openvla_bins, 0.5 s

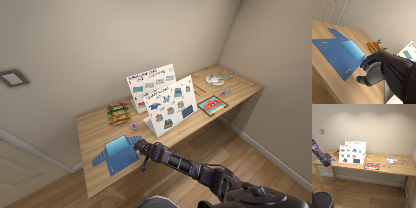R -98 273 661, -16 62 77, -71 -61 35, 22, tips 13 22 104, 20 57 105, 6 57 105, -8 34 55, -18 33 50. Base. Camera 724, 0 -70 -71

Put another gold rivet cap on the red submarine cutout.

129 94 161 124 169 174 70 128 128 128 128 128 128 128 128 128 128 128 128 128 128 128 128 128 128
